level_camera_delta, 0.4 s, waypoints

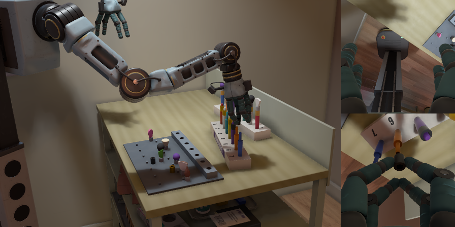R 212 462 1168, 22 97 -10, 43 0 91, 10, tips 19 -11 131, 19 15 131, -19 7 131, -19 -4 131. L -239 220 1524, 0 100 0, 78 0 -62, 112, tips 19 66 131, 19 -66 131, -19 -66 131, -19 66 131. Base. Camera 610, -2 35 94, 100 5 0

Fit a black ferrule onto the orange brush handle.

R497507500500500500490t500506497i500488496m500488494r500512494 L500500500
